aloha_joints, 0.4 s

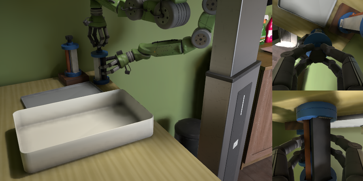R joints -27 9 -8 78 82 -34 -162, 536 162 80, 53 79 -31, -83 55 1, 46, tips 19 -32 146, 18 30 146, -18 32 146, -18 -32 146. L joints -4 -6 86 24 132 131 -38, 540 168 211, -1 0 -100, 99 11 -1, 12, tips 19 13 146, 18 -15 146, -18 -16 146, -18 17 146. Torso joints 799. Base. Camera -529 1033 580, 62 -66 -42, -73 -68 0
[-0.066, -0.102, 1.502, 0.414, 2.306, 2.293, -0.658, 0.10, 0.019, 0.013, 0.146, 0.018, -0.015, 0.146, -0.018, -0.016, 0.146, -0.018, 0.017, 0.146, -0.463, 0.158, -0.138, 1.357, 1.436, -0.600, -2.828, 0.37, 0.019, -0.032, 0.146, 0.018, 0.030, 0.146, -0.018, 0.032, 0.146, -0.018, -0.032, 0.146, 0.799, 0.000, 0.000, 0.000]

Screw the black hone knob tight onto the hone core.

[-0.066, -0.111, 1.520, 0.401, 2.316, 2.279, -1.622, 0.00, 0.018, 0.000, 0.139, 0.019, 0.004, 0.137, -0.017, 0.004, 0.138, -0.017, -0.005, 0.136, -0.464, 0.155, -0.133, 1.359, 1.425, -0.601, -2.821, 0.25, 0.018, -0.012, 0.140, 0.019, -0.002, 0.133, -0.016, 0.004, 0.138, -0.016, -0.001, 0.136, 0.800, 0.000, 0.000, 0.000]
